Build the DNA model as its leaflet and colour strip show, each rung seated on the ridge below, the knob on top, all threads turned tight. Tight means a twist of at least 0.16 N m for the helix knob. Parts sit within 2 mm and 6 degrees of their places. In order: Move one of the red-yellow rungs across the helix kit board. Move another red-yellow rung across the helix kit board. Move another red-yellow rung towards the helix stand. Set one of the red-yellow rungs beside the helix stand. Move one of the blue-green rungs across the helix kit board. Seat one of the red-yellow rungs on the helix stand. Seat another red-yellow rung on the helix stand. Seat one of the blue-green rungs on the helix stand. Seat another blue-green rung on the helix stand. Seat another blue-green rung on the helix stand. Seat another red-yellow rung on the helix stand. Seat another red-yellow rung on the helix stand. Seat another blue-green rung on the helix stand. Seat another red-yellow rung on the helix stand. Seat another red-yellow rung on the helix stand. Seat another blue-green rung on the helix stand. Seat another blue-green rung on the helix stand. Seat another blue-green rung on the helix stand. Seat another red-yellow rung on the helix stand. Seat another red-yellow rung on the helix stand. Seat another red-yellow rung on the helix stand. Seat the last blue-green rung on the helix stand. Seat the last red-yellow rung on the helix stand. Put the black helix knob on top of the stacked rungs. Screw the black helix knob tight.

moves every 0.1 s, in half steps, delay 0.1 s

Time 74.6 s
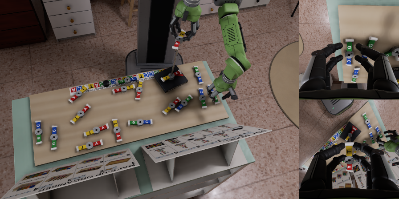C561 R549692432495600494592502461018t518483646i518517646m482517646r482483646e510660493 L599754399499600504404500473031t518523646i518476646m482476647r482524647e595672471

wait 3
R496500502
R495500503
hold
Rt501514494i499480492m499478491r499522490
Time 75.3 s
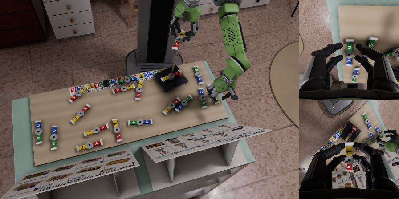C561 R549693432495600494592502461018t518483646i518517646m482517646r482483646e509660493 L599754399499600504404500473031t518523646i518476646m482476647r482524647e595672471

Ri499480492m499478491r499522490
Ri499480492m499478491r499522490
Ri499480492m499478491r499522490
R501500502498500501500i499480492m499478491r499522490
R502502504i499480492m499479491r499522490
R502502504i499480492m499479491r499522490
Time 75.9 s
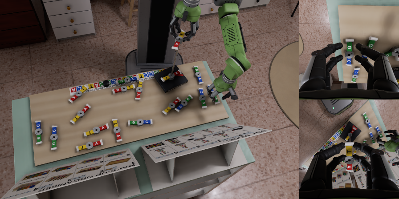C561 R549693432495600493592502461018t519483646i518517646m482517646r482483646e510660493 L599754399499600504404500473031t518523646i518476646m482476647r482524647e595672471

R499504503i499480492m499479491r499522490
R498510501i499480492m499478492r499522491
R498510501i499480492m499479492r499522491
Ri499480492m499479492r499522491
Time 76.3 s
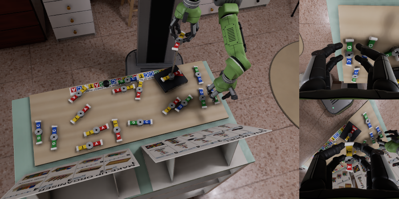C561 R549695432495600493592502461018t519483646i518517646m482517647r482483646e510661493 L599754399499600504404500473031t518523646i518476646m482476647r482524647e595672471

Ri499480492m499478491r499522491
Ri499480492m499478491r499522491
Ri499480492m499478491r499522491
R497502504i499480492m499478491r499522490
R497510504i499480492m499478491r499522490
R499520503i499480492m499478491r499522490e497506504 L501500502e501500497
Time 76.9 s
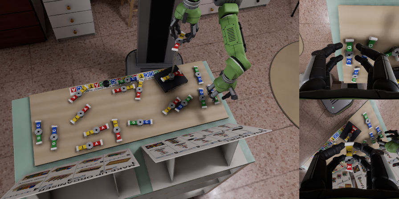C561 R549695432495600493592502461018t519483646i518517646m482517647r482483646e510662493 L599754399499600504404500473031t518523646i518476646m482476647r482524647e595672471

R499532503i499480492m499478491r499522491e496510505
R499548503e495522507 L499498503e499492494
R499568503e495538507
R499580503 Le499492494
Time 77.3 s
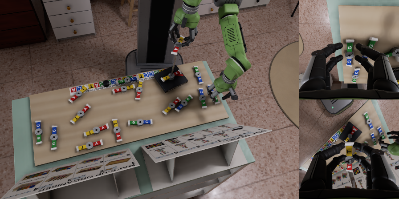C561 R549700432495600493592502461018t519483646i518518646m482517647r482483646e509665495 L599755398499600504404500473031t518523646i518476646m482476647r482524647e595672471

R497586504498500501500
R498582501
R499586503497500499500
R499586503 L499502503
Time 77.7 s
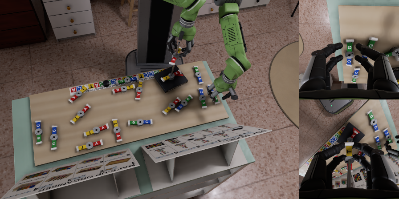C561 R549720432494600493592503461018t519484646i518518646m482517647r482483646e508674496 L599755399499600504404500473031t518523646i518476646m482476647r482524647e595671471

R497586504 L496510502
R497586504 L496518502
R499584503 L496524502
R499570503 L499522503
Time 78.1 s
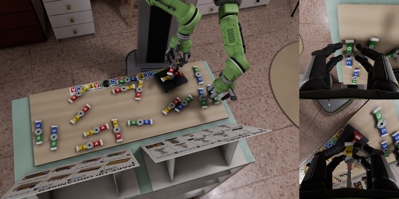C561 R549738432494600493592503461018t519484646i518518646m482517647r482483646e506682498 L599757399499600504404500473031t518523646i518476646m482476647r482524647e595672470

R499548503 L497518504
R497526504 L499508503
R497510504
hold
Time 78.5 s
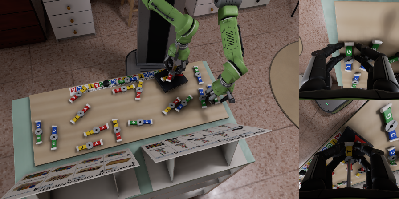C561 R549749432494600492592502461018t519483646i518518646m482517647r482483647e506685498 L598761398499600504404500473031t518523646i518476646m482476647r482524647e595672469

hold
Rt500507497i499490496m499489496r499511496 Lt500496500i500504500m500505500r500495500
Rt501500500i500499500m500499500r500500501
Rt500499500i500501500m500501500r500499500 Li500504500m500505500r500495500
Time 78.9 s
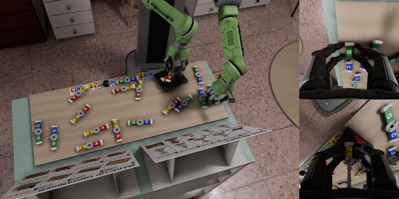C561 R549750432494600492592502462019t519483646i518518646m482517647r482483647e506685499 L599761399499600504404500473028t518522646i518478646m482478647r482522647e595672469

Rt500498500i500501500m500501500r500498500 Lt500496500i500504500m500505500r500495500
Rt500498500i500502500m500501500 Li500504500m500505500r500495500
Rt500498500i500502500m500502500r500497500 Lt500496501i500504501m500501500r500499500
Rt500496500i500505500m500506499r500495500 Lt500498499i500504499m500505498r500495498
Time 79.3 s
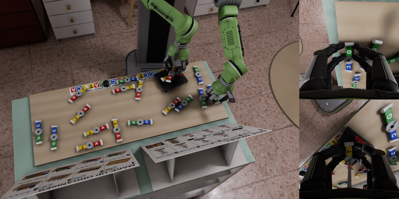C561 R549750432494600492592502461024t519480646i518520646m482520647r482481647e506685499 L599761399499600504404500473021t518518646i518481647m482481647r482519647e595672469

Ri500503500m500505499 Lt500493497i500512496m500513495r500487495
Lt500488494i500520491m500521491r500479491
Rm500501500 Lt500486494i500521490m500522490r500478490
Rt499499500i500501500 Li500520491r500479491
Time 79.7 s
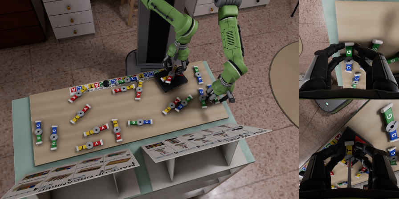C561 R549750432494600492592502461031t519477646i518523646m482524646r482476647e506685499 L599761399499600504404500473018t518517646i518483646m482483646r482517646e595672469

Lt501487495i500519492m500521491
L499498503
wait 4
L496498502
hold
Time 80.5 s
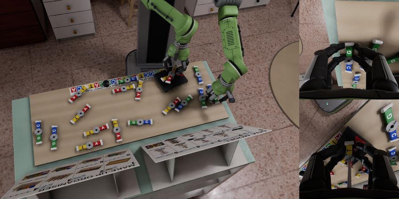C561 R549750432494600492592502461032t518476646i518524646m482524647r482476647e506685499 L599761399499600504404500473018t518517646i518483646m482483646r482517646e595672469

hold
hold
R503484510 L499478503
R502468524 L498456501500498500500
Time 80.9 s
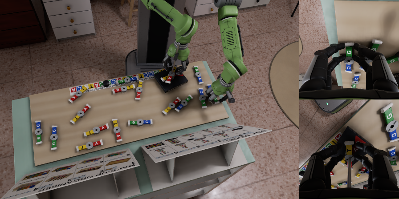C561 R549749432494600492592502461032t518476646i518524646m482524647r482476647e506685499 L598761399499600504404500473018t518517646i518483646m482483646r482517646e594672469

R484452545500504500500 L497426495502486499500
R459450563502508499500 L497404490502470499500
R427458553502512499500 L494388485502460499500
R401472531502512499500 L493386483502456499500
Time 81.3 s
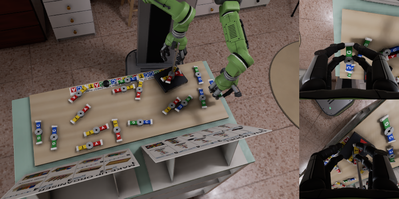C561 R544740441495600492591501458032t518476646i518524646m482524647r482476647e501685506 L598745397498600504408500460018t518517646i518483646m482483646r482517646e594670471

R387490506502510499500 L494384481502454499500
R385502485503508501500 L494386481502452499500
R387512468503508501500 L492386481503448501500
R391516459503506501500 L489386488504444500500
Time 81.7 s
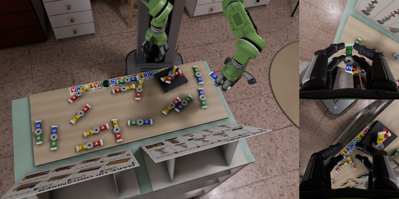C561 R521738441496600494588500452032t518476646i518524646m482524647r482476647e493684515 L597721393498600503427500432018t518517646i518483646m482483646r482517646e594663469

R391520454501506502500 L480390497504436500500
R392520452498506501500 L472400506503430501500
R391522454498506501500 L461416516503426501500
R391520454500506500500 L457432526503426501500
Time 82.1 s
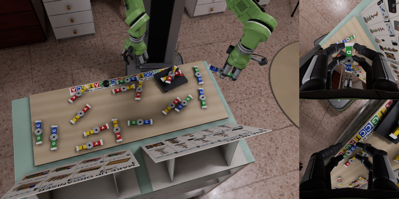C561 R499742431497600495586500448032t518476646i518524646m482524647r482476647e493685512 L592700393495600503466501406018t518517646i518483646m482483646r482517646e593654466

R393522453501506502500e494504469 L452450533503426501500e483476523
R392522452499506503500e491504471 L448464539503426501500e480476534
R392522452501508502500e488504470 L445478546503426501500e479484541
R392520452501508502500 L444488551503426501500e479496545
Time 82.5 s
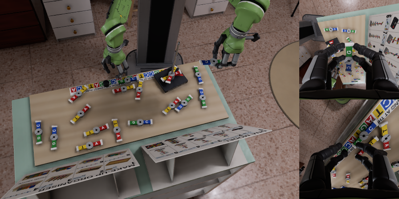C561 R477747421497600495583500445032t518476646i518524646m482524647r482476647e491686502 L582690399494600500518501402018t518517646i518483646m482483646r482517646e590650472

R392520452502508499500e461480423 L441496555503426501500e479508545
R393520453500508500500e456474426 L439498556503426501500e480520543
R397520456498508501500e451474431 L437500557503424501500e481524540
R407518462498506501500 L437502557503424501500
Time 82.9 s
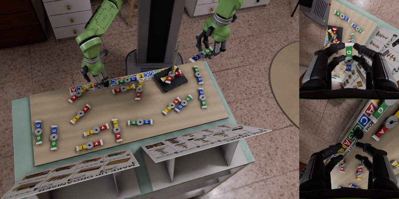C561 R458751412498600497580500440032t518476646i518524646m482524647r482476647e483683488 L571689408494600497561501421018t518517646i518483646m482483646r482517646e585652482

R433510473498504501500 L439500556501426502500
R459506483499502503500 L440500557501426502500
R480502493499502503500 L441500559502426504500e484514534
L442500557502428504500e486508533
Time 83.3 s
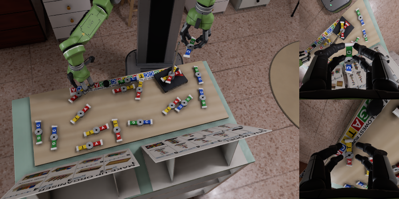C561 R443755405498600497578500438032t518476646i518524646m482524647r482476647e475679477 L556689421496600494595502470018t518517646i518483646m482483646r482517646e581658491

R498498501 L444502553501432502500t500486494m500520492r500480492e486506528
L451504547501438502500e487506523
L469512531501460502500
L486520517503480501500
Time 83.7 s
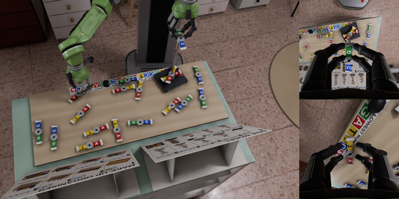C561 R442755405497600497578500437032t518476646i518524646m482524647r482476647e475679477 L546689430498600492599503512018t518517646i518483646m482483646r482517646e578660497

L498516505
L502508504
hold
R502496504
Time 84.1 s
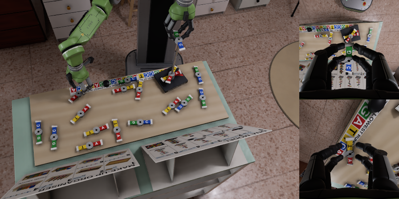C561 R442755405497600497578500437032t518476646i518524646m482524647r482476647e475679477 L544693432498600493598503521018t518517646i518483646m482483646r482517646e578662498

hold
hold
hold
hold
R504498500 L504500500
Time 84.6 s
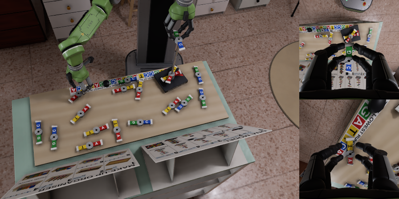C561 R442755405497600497578500437032t518476646i518524646m482524647r482476647e475679477 L544693432498600493598503521018t518517646i518483646m482483646r482517646e578662498

R505498502
hold
hold
hold
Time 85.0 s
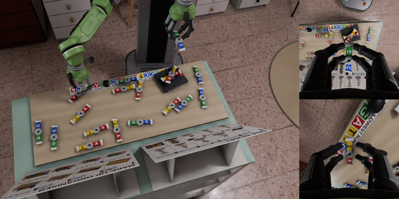C561 R442755405497600497578500437032t518476646i518524646m482524647r482476647e475679477 L544693431498600493598503521018t518517646i518483646m482483646r482517646e578662498

L505500504
L507500505
L506500506
L505504504
L502508504e501500502
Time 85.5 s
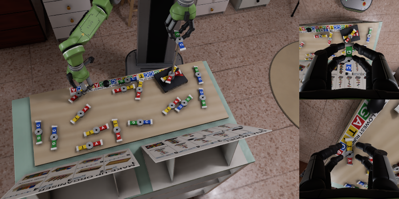C561 R442755405497600497578500437032t518476646i518524646m482524647r482476647e475679477 L545693432498600493598503521018t518517646i518483646m482483646r482517646e578663499

L501510502e502500504
L501506502
hold
L504498503
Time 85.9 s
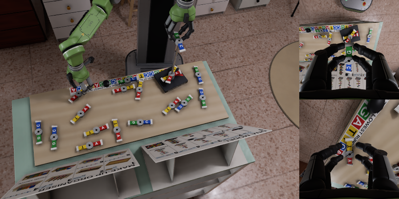C561 R442755405497600497578500437032t518476646i518524646m482524647r482476647e475678477 L545695432498600493598503521018t518517646i518483646m482483646r482517646e579663499

hold
L504500503
L502506504
L502512504
L502522504
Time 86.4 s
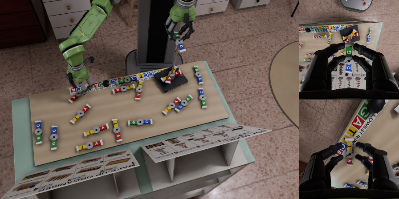C561 R442755405497600497578500437032t518476646i518524646m482524647r482476647e475678477 L545695432498600493598503521018t518517646i518483646m482483646r482517646e579663500

L501534502
L501554502e505530509
L503570501497500499500
L502580504496500500500
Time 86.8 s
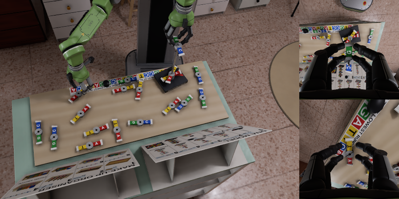C561 R442755405497600497578500437032t518476646i518524646m482524647r482476647e475679477 L545703432498600493598503521018t518517646i518483646m482483646r482517646e579668500

L502580504496500500500
L502582504
L501580502
L501582502
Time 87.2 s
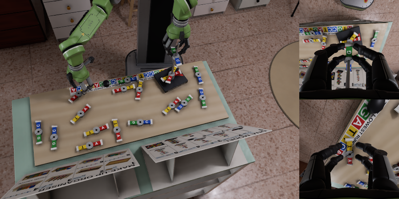C561 R442755405497600497578500437032t518476646i518524646m482524647r482476647e475679477 L545720432499600492598503521018t518517646i518483646m482483646r482517646e581678503

L503582501
L504578503
L503572501498500501500
L501556502
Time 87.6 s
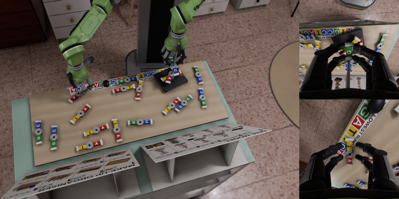C561 R442755405497600497578500437032t518476646i518524646m482524647r482476647e475679477 L545738432499600491598503521018t518517646i518483646m482483646r482517646e582684505

L501536502t500489496i500515494m500515495r500485495
L502516504t500496499i500505499m500505499r500495499
Lt500501500i500499500m500499500r500501500
Lt500501500i500499500m500499500
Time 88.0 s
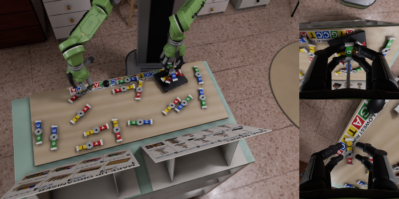C561 R442755405497600497578500437032t518476646i518524646m482524647r482476647e475679477 L545746432499600491598503521019t518517646i518482646m482483646r482517646e582686506

Lt500502499i500499499m500499499r500502499
Lt500502500i500498500m500498500r500502500
Lt500504500i500497500m500497500r500503500
Li500497500m500497500r500503500
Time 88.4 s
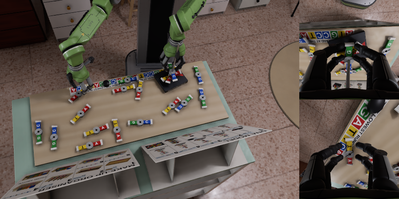C561 R442755405497600497578500437032t518476646i518524646m482524647r482476647e475679477 L545746432499600491598503521024t518520646i518480646m482480646r482520646e582686506

Lm500497500r500503500
Li500498500
Lt501501500m500498500r500502500
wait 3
L501484511
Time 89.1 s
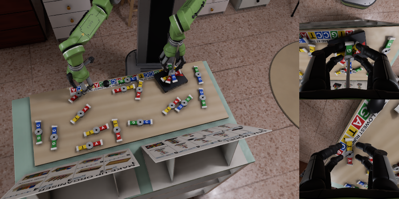C561 R442755405497600497578500437032t518476646i518524646m482524647r482476647e475679477 L545746432499600491598503521030t519523646i518477646m482476647r482524646e582686506

L504468520500502500500
L528456535500512500500
L559454541502524499500
L583464523502542499500
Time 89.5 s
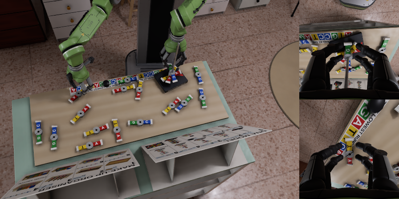C561 R442755405497600497578500437032t518476646i518524646m482524647r482476647e475679477 L547741436498600491598503517031t519523646i518477646m482476647r482524646e584686510

L591482496504558498500
L582510462503568496500
L562530434503572496500
L545544414501572497500
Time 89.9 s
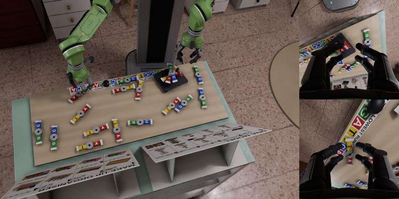C561 R442755405497600497578500437032t518476646i518524646m482524647r482476647e475679477 L564737436496600493598503480031t519523646i518477646m482476647r482524646e588684513

L533550405499566498500
R501498502 L521550400498556496500
L507546400498546496500
L491538403498528496500
